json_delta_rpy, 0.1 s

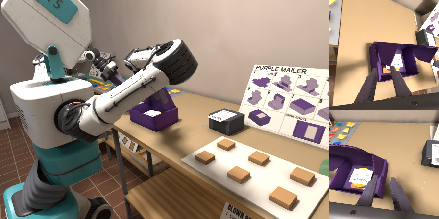R 455 -102 168, 60 23 -76, 8 -97 -22, 36. L 443 161 164, 41 -47 -78, 1 -86 52, 36. Base. Camera -133 -814 460, 60 72 -35, 74 -66 -8

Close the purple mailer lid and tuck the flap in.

{"right": {"position": {"x": 4.2, "y": -10.1, "z": 4.0}, "rotation": {"roll": -0.9, "pitch": 0.5, "yaw": -0.1}}, "left": {"position": {"x": 1.2, "y": 6.1, "z": 5.5}, "rotation": {"roll": -4.9, "pitch": 4.8, "yaw": -0.1}}}
